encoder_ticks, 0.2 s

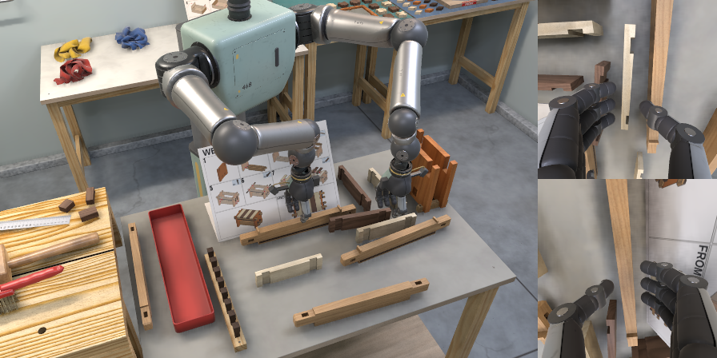R joints 92 18 -116 120 -65 -9 32, 364 -59 931, -3 2 -100, -92 39 3, 34, tips 0 -27 145, 23 25 146, 0 25 146, -23 25 146. L joints 100 17 -121 83 -65 14 -49, 566 123 970, -5 2 -100, 91 -42 -6, 30, tips 0 25 145, 23 -23 147, 0 -23 147, -23 -23 147. Torso joints 843. Base. Camera 1126 -832 1995, -58 49 -65, 67 74 -3
3097,2255,726,3410,1303,1942,2411,34,0,-27,145,23,25,146,0,25,146,-23,25,146,3181,2245,671,2997,1304,2210,1493,30,0,25,145,23,-23,147,0,-23,147,-23,-23,147,843,0,0,2048

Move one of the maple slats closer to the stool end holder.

3097,2255,726,3410,1303,1942,2411,34,0,-27,144,23,25,146,0,25,146,-23,25,146,3168,2243,668,2988,1310,2203,1499,29,0,24,145,23,-23,147,0,-23,147,-23,-23,147,843,0,0,2048
